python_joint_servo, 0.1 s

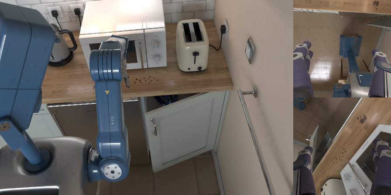R joints 153 3 95 12 -43 -49, 609 -200 1133, 24 18 -95, 73 61 30, 126, tips 0 -75 146, 12 74 147, -12 74 147. L joints 159 0 56 0 -102 90, 549 225 1381, 0 0 -100, 0 -100 0, 126, tips 0 75 145, 12 -74 147, -12 -74 147. Torso joints 775. Camera -340 -387 2070, 64 4 -76, -3 -100 -8
right.servo_j([2.673, 0.050, 1.665, 0.208, -0.757, -0.859])
right.gripper.move(0.126)
right.move_thumb(0.000, -0.075, 0.146)
right.move_index(0.012, 0.074, 0.147)
right.move_middle(-0.012, 0.074, 0.147)
left.servo_j([2.769, 0.000, 0.975, 0.000, -1.778, 1.571])
left.gripper.move(0.126)
left.move_thumb(0.000, 0.075, 0.145)
left.move_index(0.012, -0.074, 0.147)
left.move_middle(-0.012, -0.074, 0.147)
torso.move(0.775)

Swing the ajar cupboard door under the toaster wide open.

right.servo_j([2.614, 0.081, 1.767, 0.320, -0.471, -0.545])
left.servo_j([2.768, -0.001, 0.973, 0.000, -1.779, 1.571])
